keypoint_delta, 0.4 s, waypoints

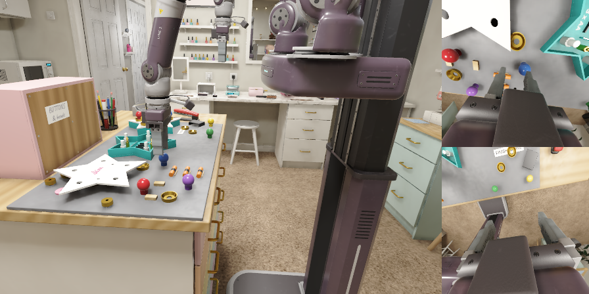R 7 22 1128, 0 100 0, 6 0 100, 94. L -174 272 719, -1 100 1, 6 0 100, 41. Base. Camera 348, 1 35 94, 100 -2 0

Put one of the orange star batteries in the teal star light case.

R499500499 L488507350501499500501499500 B500500500
